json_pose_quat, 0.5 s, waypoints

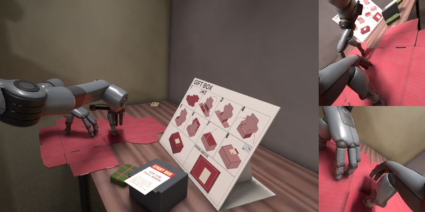R 674 63 33, 5 16 -99, 34 93 16, 58, tips 16 9 123, 27 84 124, 6 84 124, -16 84 121. L 542 116 17, 2 -1 -100, -80 60 -2, 96, tips 20 10 123, 29 -106 123, 6 -107 124, -18 -107 121. Base. Camera 363 -856 429, 49 82 -29, 86 -51 2
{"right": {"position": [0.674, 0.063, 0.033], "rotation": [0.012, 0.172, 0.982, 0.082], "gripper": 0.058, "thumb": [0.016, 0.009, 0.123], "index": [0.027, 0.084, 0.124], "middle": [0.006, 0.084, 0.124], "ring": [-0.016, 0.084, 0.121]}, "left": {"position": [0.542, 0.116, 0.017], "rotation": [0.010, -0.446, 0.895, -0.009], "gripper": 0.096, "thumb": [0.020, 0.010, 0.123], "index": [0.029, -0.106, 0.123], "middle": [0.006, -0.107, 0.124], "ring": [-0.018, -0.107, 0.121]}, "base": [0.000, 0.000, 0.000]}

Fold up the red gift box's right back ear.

{"right": {"position": [0.679, 0.012, 0.071], "rotation": [0.026, 0.239, 0.964, 0.116], "gripper": 0.057, "thumb": [0.016, 0.011, 0.124]}, "left": {"position": [0.540, 0.119, 0.001], "rotation": [-0.006, -0.449, 0.894, 0.009], "thumb": [0.016, 0.012, 0.122], "index": [0.029, -0.106, 0.124], "middle": [0.006, -0.101, 0.126]}}
